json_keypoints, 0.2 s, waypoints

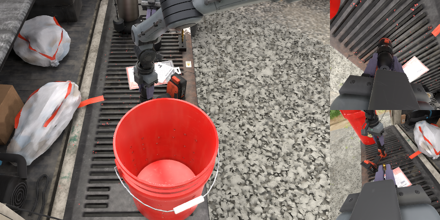R 478 -178 285, 14 86 -50, 99 -16 0, 9. L 495 118 161, 4 3 -100, 65 -76 0, 42. Base. Camera 414 937 1069, 0 -62 -78, -100 1 -1
{"right": {"points": [461.3, -281.1, 345.2, 463.7, -176.1, 285.3, 492.1, -180.7, 285.3]}, "left": {"points": [489.4, 113.9, 280.8, 514.9, 94.6, 161.2, 474.7, 141.2, 160.9]}, "base": [0.0, 0.0, 0.000]}

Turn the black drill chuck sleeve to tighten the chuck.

{"right": {"points": [461.2, -281.0, 345.2, 467.9, -176.7, 285.4, 487.6, -179.9, 285.4]}, "left": {"points": [489.3, 112.7, 280.8, 525.9, 81.4, 160.9, 463.5, 153.8, 161.1]}, "base": [0.1, -0.1, 0.000]}
